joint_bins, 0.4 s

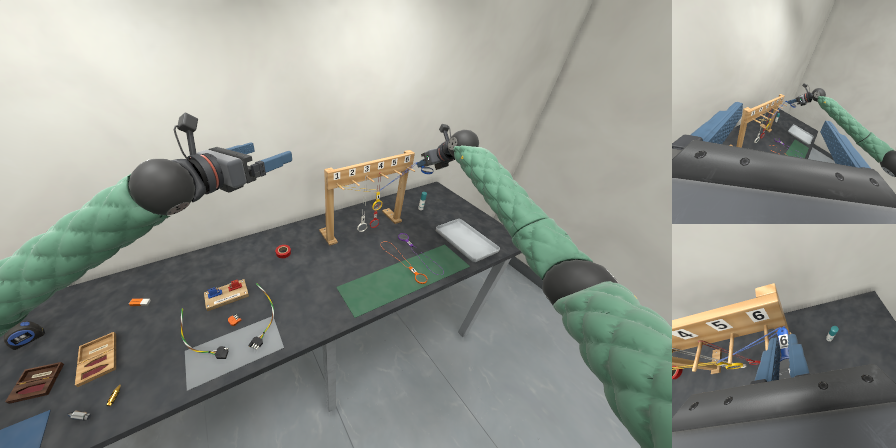R joints 62 22 -42 59 -122 56 -14, 1150 -190 330, 64 40 -66, 53 -85 0, 13. L joints 29 61 -20 142 33 -43 -131, 664 229 566, 86 -51 -7, -50 -86 11, 110. Torso joints 837. Camera 151 14 808, 77 10 -63, 13 -99 0

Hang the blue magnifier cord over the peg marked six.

123 126 129 123 131 117 120 17 128 128 128 128 128 128 128 255 128
